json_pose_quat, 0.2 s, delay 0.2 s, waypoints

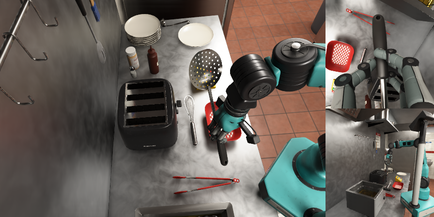R 330 257 1206, 5 18 -98, 31 93 18, 14, tips 0 -12 121, 19 -1 118, 0 17 124, -19 1 120. Camera 240 542 1792, 40 -35 -85, -74 -67 -7
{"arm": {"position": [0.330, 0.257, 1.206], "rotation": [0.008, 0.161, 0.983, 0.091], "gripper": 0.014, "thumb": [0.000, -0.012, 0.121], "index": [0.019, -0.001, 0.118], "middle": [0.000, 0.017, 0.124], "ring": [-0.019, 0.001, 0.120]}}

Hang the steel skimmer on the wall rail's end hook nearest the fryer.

{"arm": {"position": [0.344, 0.288, 1.251], "rotation": [0.028, 0.287, 0.942, 0.171], "gripper": 0.000, "thumb": [0.000, 0.004, 0.113], "index": [0.019, 0.000, 0.118], "middle": [0.000, -0.008, 0.113], "ring": [-0.019, -0.003, 0.117]}}
